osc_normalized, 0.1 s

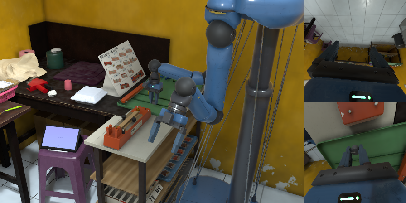R 439 -174 78, 0 0 -100, 97 -23 0, 24. L 228 544 278, 23 52 -82, -91 41 0, 94. Base. Camera 35 1485 932, 22 -87 -45, -97 -25 2

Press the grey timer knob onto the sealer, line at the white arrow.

[0.031, 0.115, 0.048, 0.010, 0.009, 0.017, 0.99, 0.000, 0.000, 0.000, 0.000, 0.000, 0.000, -1.00, 0.000, 0.000, 0.000]
